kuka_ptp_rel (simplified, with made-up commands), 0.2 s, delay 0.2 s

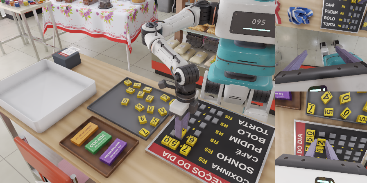R joints 88 34 -91 78 88 -88 149, 549 -204 899, 0 0 -100, -96 27 0, 35. L joints 130 45 -82 122 -45 103 -95, 266 158 1159, 0 0 -100, 0 -100 0, 128. Torso joints 358. Base. Camera 1171 -112 1573, -73 -31 -61, -36 93 -5

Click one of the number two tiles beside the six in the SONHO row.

R: PTP_REL {A1 -0.77, A2 -0.10, A3 -0.15, A4 -0.25, A5 -0.48, A6 0.70, A7 -0.10}
R: GRIP(25.2)
